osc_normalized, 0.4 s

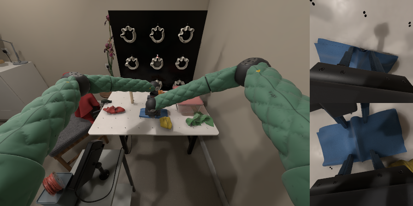R 811 39 16, 46 -1 -89, -1 -100 0, 48. L 910 37 14, -4 0 -100, -1 -100 0, 46. Base. Head 2 36. Camera 152 4 637, 80 3 -60, 4 -100 0

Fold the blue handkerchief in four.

[0.005, 0.001, 0.001, 0.001, 0.009, 0.002, 0.31, 0.006, -0.002, 0.000, -0.002, 0.011, 0.000, 0.26, 0.000, 0.000, 0.000, 0.000, 0.000]
